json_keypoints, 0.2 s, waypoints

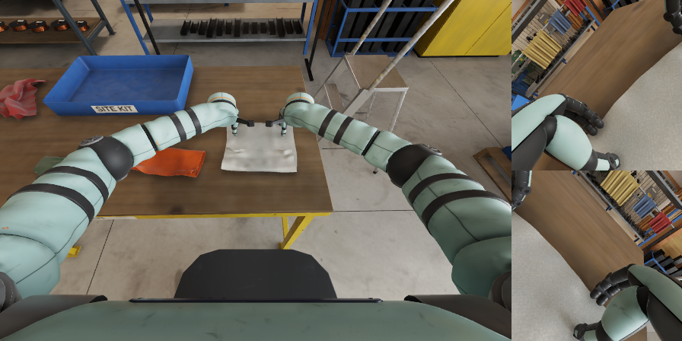R 609 -99 14, 2 3 -100, 100 0 2, 36, tips 13 15 104, 18 64 105, 4 64 105. L 611 75 13, 2 -2 -100, -100 0 -2, 36, tips 12 -15 105, 18 -64 105, 3 -63 106. Base. Head 0 55. Camera 100 0 556, 52 0 -86, 0 -100 0
{"right": {"points": [607.3, -101.9, 134.4, 581.1, -98.8, 14.0, 637.2, -98.7, 14.8], "thumb": [12.7, 15.1, 104.4], "index": [17.5, 63.7, 104.8], "middle": [3.7, 64.0, 105.0]}, "left": {"points": [609.1, 77.3, 133.4, 583.1, 75.3, 13.0, 638.9, 75.3, 13.8], "thumb": [12.5, -15.1, 104.7], "index": [17.9, -63.5, 105.2], "middle": [3.4, -63.4, 105.6]}, "base": [0.0, 0.0, 0.000], "head": [0.000, 0.959]}

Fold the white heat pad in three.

{"right": {"points": [607.8, -101.8, 133.6, 581.5, -98.7, 13.2, 637.6, -98.6, 14.1], "thumb": [12.8, 14.9, 104.4], "index": [17.5, 63.8, 104.8], "middle": [3.9, 63.7, 104.9]}, "left": {"points": [609.3, 78.1, 130.8, 583.2, 76.2, 10.4, 638.8, 76.2, 11.2], "thumb": [12.6, -14.9, 104.8], "index": [17.9, -63.3, 106.0]}, "base": [0.0, -0.1, 0.000]}
